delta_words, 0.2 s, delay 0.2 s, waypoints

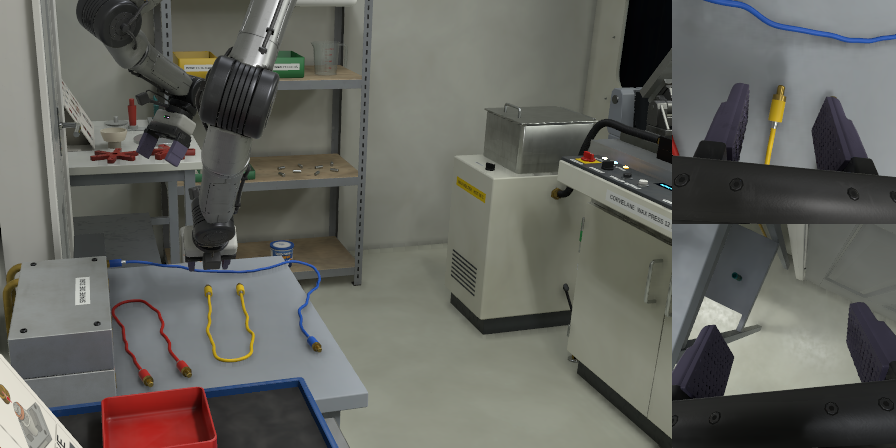R -403 471 1851, -38 81 -45, -77 0 64, 94. L -235 585 1483, -17 71 68, 97 0 24, 53. Base. Camera 666, 1 32 95, 100 -3 0

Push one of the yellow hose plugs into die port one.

R right 1 away 1 tipaway 0 L down 35 tipaway 0 close 26 B500500500
